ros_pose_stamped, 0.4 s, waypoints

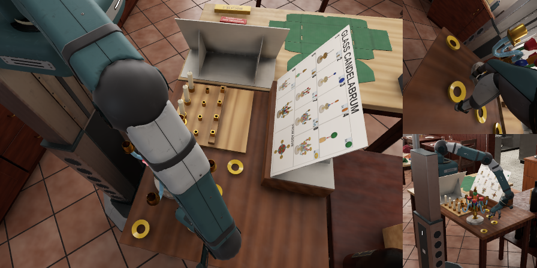R 385 -246 47, 7 16 -98, -92 40 0, 49, tips 15 4 125, 15 91 126, 6 44 70. Base. Camera 474 -380 799, -15 50 -86, 98 21 -5
pose: {position: {x: 0.3848, y: -0.2460, z: 0.0468}, orientation: {x: -0.546, y: 0.833, z: 0.050, w: 0.072}}
gripper: {position: 0.0487}
thumb: {thumb_x: 0.0148, thumb_y: 0.0036, thumb_z: 0.1251}
index: {index_x: 0.0150, index_y: 0.0909, index_z: 0.1259}
middle: {middle_x: 0.0061, middle_y: 0.0437, middle_z: 0.0699}
base: {forward: 0.0000, left: 0.0000, turn_left: 0.000}

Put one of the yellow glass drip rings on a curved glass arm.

pose: {position: {x: 0.3848, y: -0.2462, z: 0.0405}, orientation: {x: -0.547, y: 0.833, z: 0.049, w: 0.074}}
gripper: {position: 0.0470}
thumb: {thumb_x: 0.0148, thumb_y: 0.0057, thumb_z: 0.1251}
index: {index_x: 0.0150, index_y: 0.0888, index_z: 0.1259}
middle: {middle_x: 0.0061, middle_y: 0.0437, middle_z: 0.0697}
base: {forward: 0.0002, left: 0.0000, turn_left: 0.000}
